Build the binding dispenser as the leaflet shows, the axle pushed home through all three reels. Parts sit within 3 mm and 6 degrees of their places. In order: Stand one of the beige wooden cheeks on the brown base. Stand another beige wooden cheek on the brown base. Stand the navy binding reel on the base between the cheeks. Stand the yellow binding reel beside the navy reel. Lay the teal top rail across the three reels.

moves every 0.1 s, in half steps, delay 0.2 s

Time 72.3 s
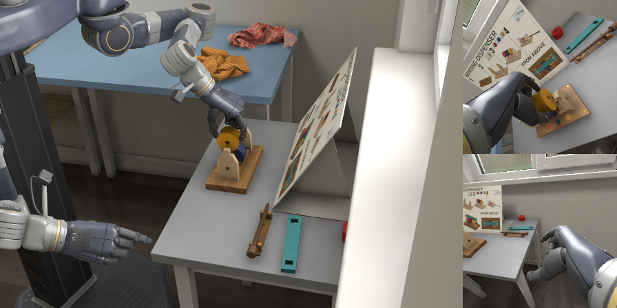C535 R441688448541571558590480461053t515500624i515593625m506543574r490541566l479540559e364701481 L491687540502600509403500525034t514488624i515422625m506455563r490457556l478459551e469642620

L502554501483498504500
L500554502486498503500
L498542500e482518509
L498530500
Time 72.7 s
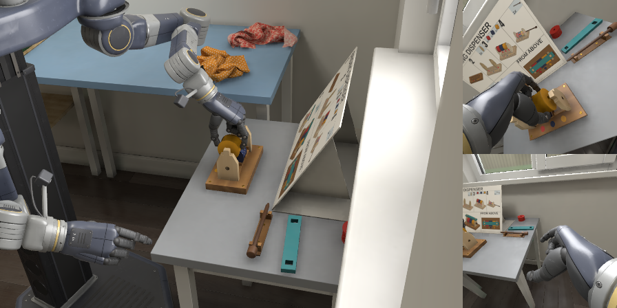C535 R441688448541571558590480461053t515500624i515593625m506543574r490541566l479540559e364701481 L491695540500600501403500524034t514488624i515422625m506455563r490457556l478459551e464647624

L500520500
L498510500t502482498
L499504502
L499500504
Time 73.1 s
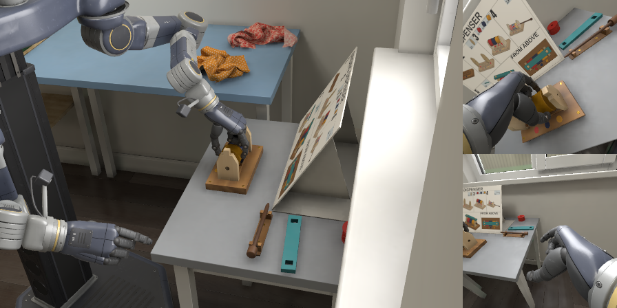C535 R441688448541571558590480461053t515500624i515593625m506543574r490541566l479540559e364701481 L491701539500600500403500524034t514488624i515422625m506455563r490457556l478459551e461650625

L499500502
L498502500502500500500
L498504499506500499500
L497506495508500498500
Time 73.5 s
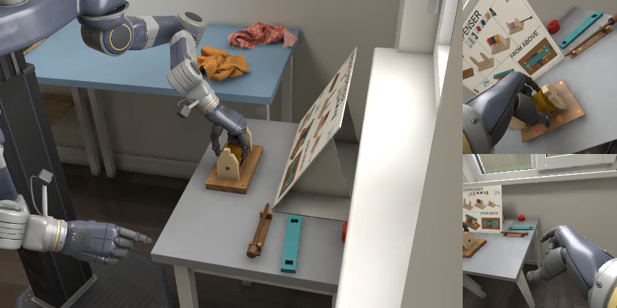C535 R441688448541571558590480461053t515500624i515593625m506543574r490541566l479540559e364701481 L491702540500600500403500524034t515488625i515422625m506455563r490457556l478459551e460650625

L496508493509500496500
L497510495509500496500
L497510497506500499500
L498506499
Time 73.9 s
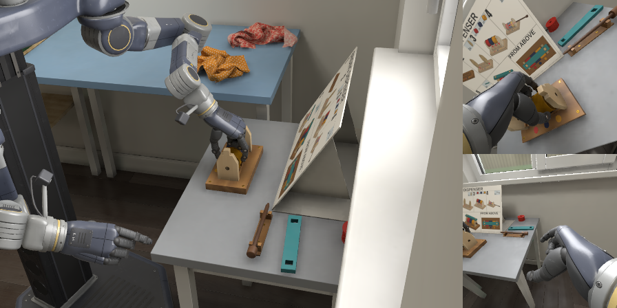C535 R441688448541571558590480461053t515500624i515593625m506543574r490541566l479540559e364701481 L491704539502600507403500524034t515488625i515422625m506455563r490457556l478459551e464651622

hold
hold
Lt500491499i501508499
L498498500t500501500i500501500
Lt500502500i500499500
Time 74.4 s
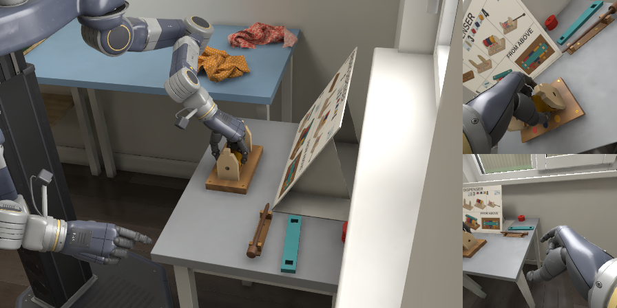C535 R441688448541571558590480461053t515500624i515593625m506543574r490541566l479540559e364701481 L491705539502600508403500524034t515488625i515422625m506455563r490457556l478459551e465652620

Lt500503500i500498500
Lt500503500i500496500
Lt500507500i500491500m500501503r500501502l500501502
Lt500510500i500487500m500501507r501503503l501503503
Lm500502507r500502506l501502505
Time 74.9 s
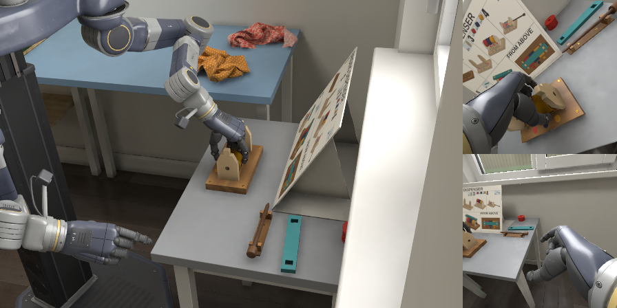C535 R441688448541571558590480461053t515500624i515593625m506543574r490541566l479540559e364701481 L491705539502600508403500524039t515491624i515419625m506455563r490457556l478459551e465652621

Lm500501507r500501504
L498494499m500500505
L496478493r500500502l500500502
L496458484502502500500m500499502r500500502
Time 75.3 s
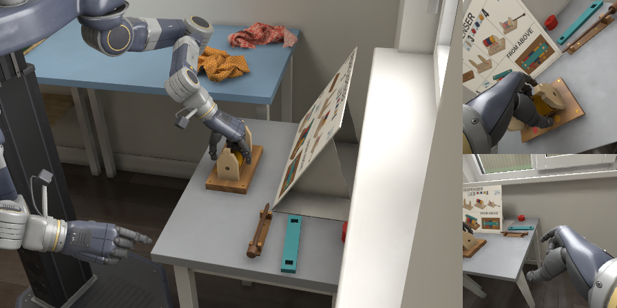C535 R441688448541571558590480461053t515500624i515593625m506543574r490541566l479540559e364701481 L491705539502600508403500524054t515501625i515406625m506457570r490460561l479461556e465652621

L495438462505506497500r500500502l500500502e554476452
L497428439511512493500r500500502e579466419
L511434419514518490500r500500502l501500502e582464398
L525446409516522488500r500500502e570460390
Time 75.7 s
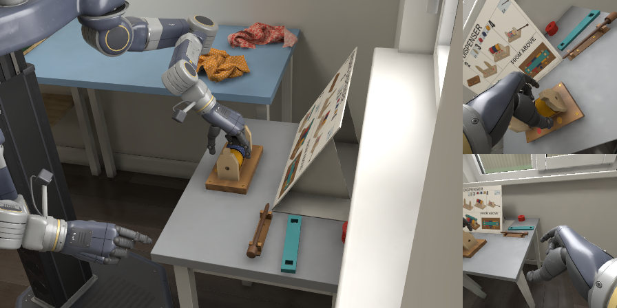C535 R441688448541571557590480461053t515500624i515593625m506543574r490541566l479540559e364701481 L491696535503599510404500526055t515501624i515406625m506456574r490460563l478461558e471649615

L539460408517522486500
L555472412517522486500
L566482418516524488500e525464424
L574490424516524488500e517466436
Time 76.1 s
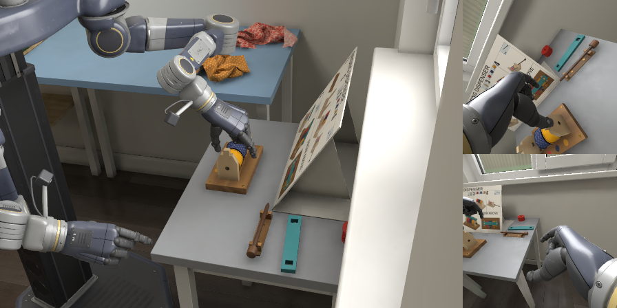C535 R442688448541571558590480461053t515500624i515593625m506543574r490541566l479540559e364701481 L497684516514597521409504541055t515501624i515406625m506456574r490460566l479461560e487641592

L581498429515522486500e511480446
L585504434515522484500e508484447
L589512441515524486500e505486452
L592518447515524486500
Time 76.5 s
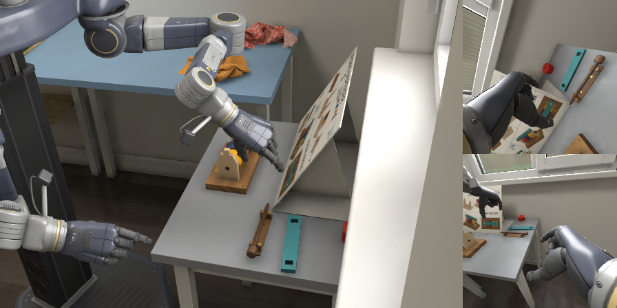C535 R441688448541571557590480461053t515500624i515593625m506543574r490541566l479540559e364701481 L511682501525593528416505555055t515501624i515406625m506456574r490460566l479461560e491634577

L595524452515524486500
L594530456517524486500e497510453
L593540461517524486500e494514452
L588550466515524484500e492518452
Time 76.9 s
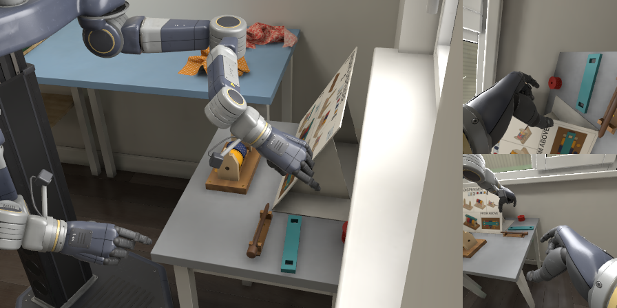C535 R441688448541571558590480461053t515500624i515593625m506543574r490541566l479540559e364701481 L534685486540585534429505571055t515501624i515406625m506456574r490460566l479461560e492633566

L580562474515522484500
L568568483513520486500
L542562494510516491500
L521548501
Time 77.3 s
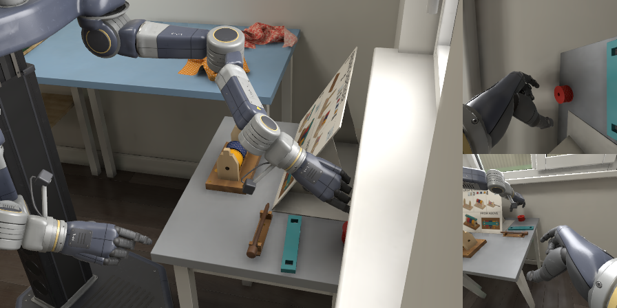C535 R441688448541571558590480461053t515500624i515593625m506543574r490541566l479540559e364701481 L553694478555575537442502582055t515501624i515406625m506456574r490460566l479461560e490636554

L507528504501504498500
hold
hold
hold
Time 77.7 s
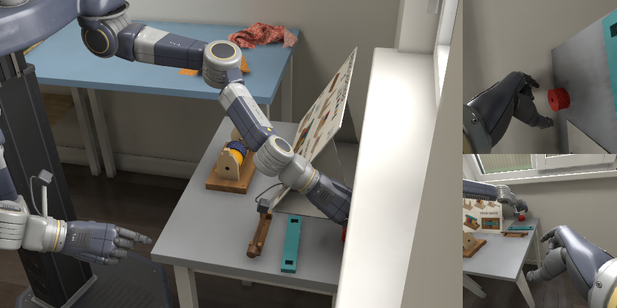C535 R441688448541571558590480461053t515500624i515593625m506543574r490541566l479540559e364701481 L560705476560571536449500586055t515501624i515406625m506456574r490460566l479461560e488642550

hold
L499500502
L499500504
hold
hold
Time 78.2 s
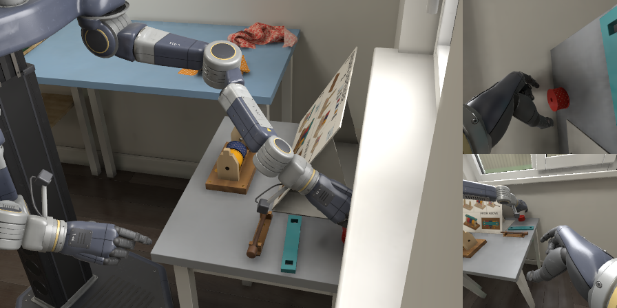C535 R441688448541571558590480461053t515500624i515593625m506543574r490541566l479540559e364701481 L560705477560571536449500586055t515501624i515406625m506456574r490460566l479461560e488642550

hold
L500520502t500495500i500506500
L500542502500500498500
L498544500i500505500
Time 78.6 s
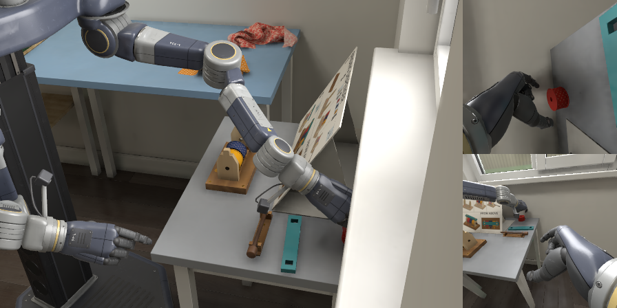C535 R441688448541571558590480461053t515500624i515593625m506543574r490541566l479540559e364701481 L560705477560571536449500586055t515501624i515406625m506456574r490460566l479461560e488642550

L498534500t500496500i500506500
L499524502t500496500
L498514500t500496500i500505500e495502489
L499506502t500496500i500505500
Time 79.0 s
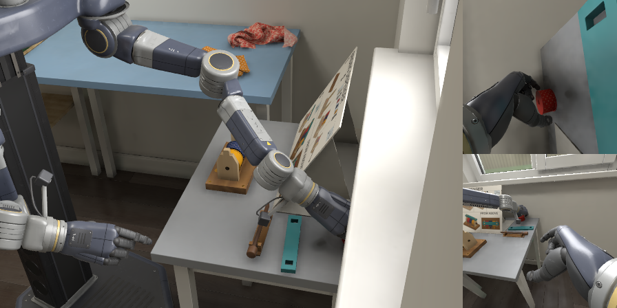C535 R441688448541571558590480461053t515500624i515593625m506543574r490541566l479540559e364701481 L560715477561571536449500586045t515495624i515415625m506456574r490460566l479461560e486647548

Lt500496500i500505500
Lt500496500i500505500
Lt500496500i500505500
Lt500499500i500502500
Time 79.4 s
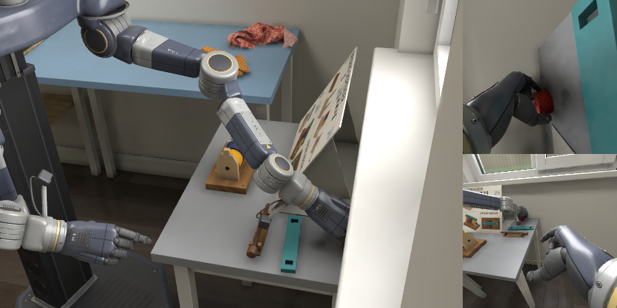C535 R441688448541571558590480461053t515500624i515593625m506543574r490541566l479540559e364701481 L560716477561571536449500586037t515491624i515421625m506456574r490460566l479461560e485648547

Lt501493499i501508499m500500498r500500499l500500499
Lt501486499i502513498m500500497r500500497l500500497
Lt501484499i502515498m500500497l501500497
Lt501482498i502517497m500500497r500500497
Lm500500497r500500497l501499497
Lm500500497
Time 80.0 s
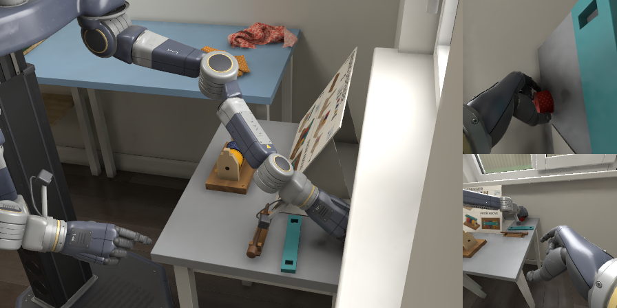C535 R441688448541571558590480461053t515500624i515593625m506543574r490541566l479540559e364701481 L560716477561571536449500586034t515489624i515423625m506456571r490460563l479461557e485648547

L498494500m500500497r500500497l500500498
L496478501m500500497r500499497l500500498
L493458504497500503500
L483442508489496513500m500500497r500499498l500499498
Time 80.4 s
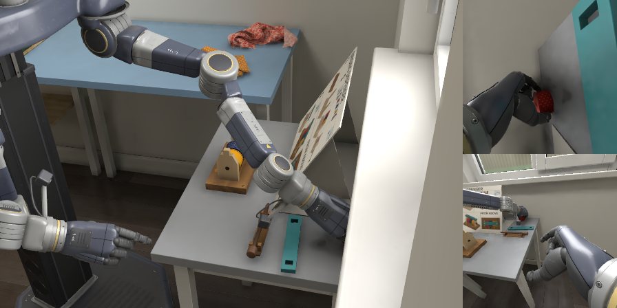C535 R441688448541571558590480461053t515500624i515593625m506543574r490541566l479540559e364701481 L560715477561571536449500586034t515488624i516423625m506456567r490460560l479461554e486648547

L470436513481494523500
L455442519478494528500m500499498r499499498
L444452522479494530500e513476563
L438464524479494530500m500499499r500499499l500499499e507484564
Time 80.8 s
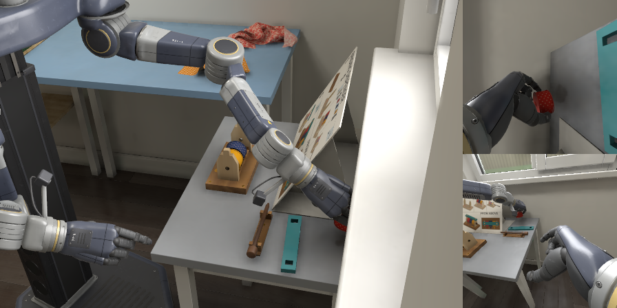C535 R441688448541571558590480461053t515500624i515593625m506543574r490541566l479540559e364701481 L555703479551581530446503584034t515488624i516423625m506456564r490459557l479460552e489642555

L434472524479494530500e502496565
L430482525477492530500e497504565
L430488525477492530500
L431494527479494530500
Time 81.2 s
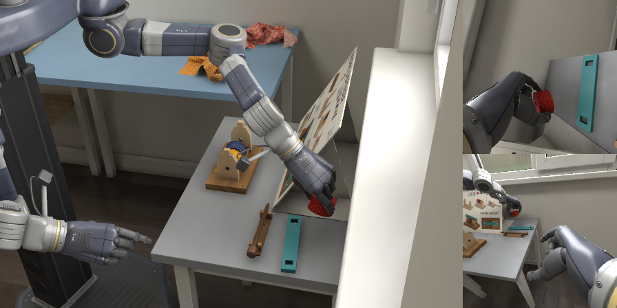C535 R441688448541571558590480461053t515500624i515593625m506543574r490541566l479540559e364701481 L541697483531594517442505581035t515488624i516423625m506455563r490458556l478459551e491639570

L431498527479494530500
L431504527477492530500
L428508526477492530500e476532555
L430510525479494530500
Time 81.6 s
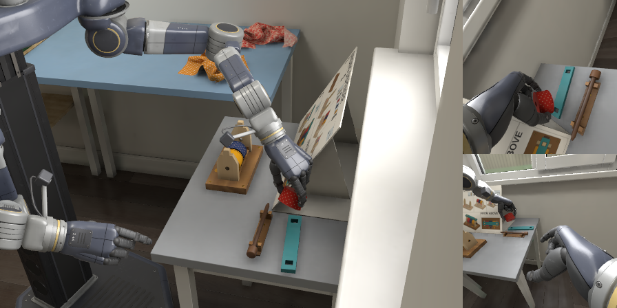C535 R441688448541571558590480461053t515500624i515593625m506543574r490541566l479540559e364701481 L525696488509600501437505577035t515488624i516423625m506455563r490458556l478459551e488643584

L432514527479494530500
L432520525479494530500
L434526524478494528500
L440534523478494528500e449550543
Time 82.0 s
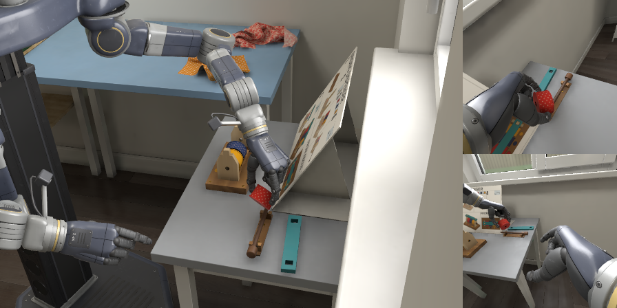C535 R441688448541571558590480461053t515500624i515593625m506543574r490541566l479540559e364701481 L509699493487598484432503573035t515488624i516423625m506455563r490458556l478459551e482652597

L449538519480494526500
L466538512486496518500
L481532507493498512500
L493522504
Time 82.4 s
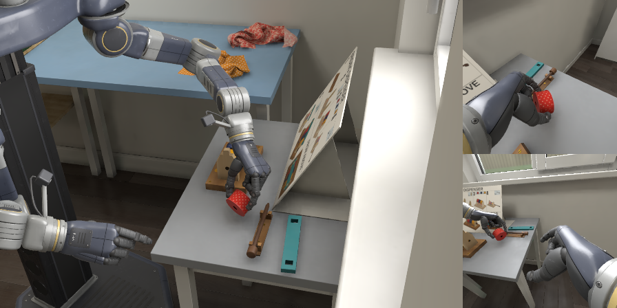C535 R441688448541571558590480461053t515500624i515593625m506543574r490541566l479540559e364701481 L496706497469589467428501570035t515488624i516423625m506455563r490458556l478459551e470663607

L498514500
L500506502510502489500
L501502504521502478500
L501502504527500475500
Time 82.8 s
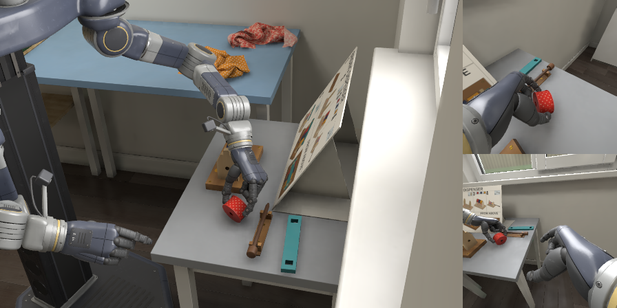C535 R441688448541571558590480461053t515500624i515593625m506543574r490541566l479540559e364701481 L495711498467588466428500569035t515489624i516423625m506455563r490458556l478459551e466668608

L501504504525500475500e528480479
L498504500525500475500
L495502497527500475500
L495502497527500475500
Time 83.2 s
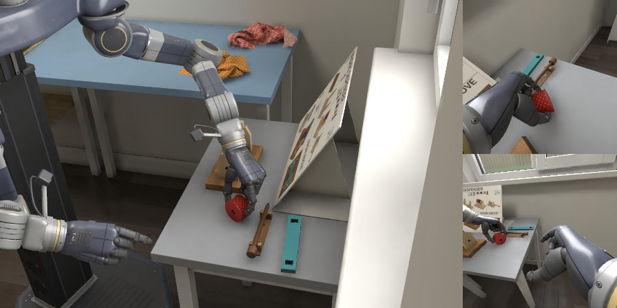C535 R441688448541571558590480461053t515500624i515593625m506543574r490541566l479540559e364701481 L496711499484597484428500570035t516489624i516423625m506455563r490458556l478459551e471664605

L495502497527500475500
L495504495527500475500
L495504495525500475500
L493504498525500475500e526486446
